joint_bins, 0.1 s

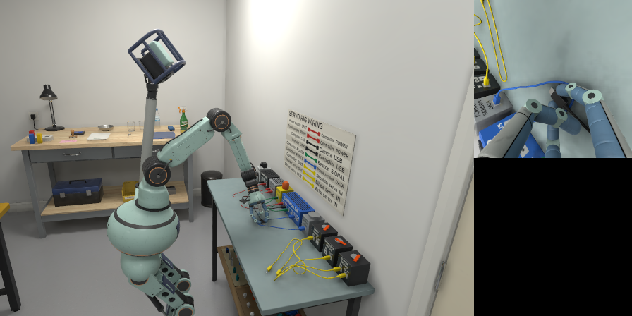R joints -7 39 109 -68 42 -21, 476 -90 18, 14 -60 -79, 8 80 -60, 27, tips 0 29 102, 15 6 146, -18 11 147. Torso joints 266. Base. Camera -6 -1339 795, 25 92 -32, 97 -25 3

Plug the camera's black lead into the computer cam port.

129 128 128 127 127 128 78 128 128 128 128 129 128 128 128 128 128 128 128 128
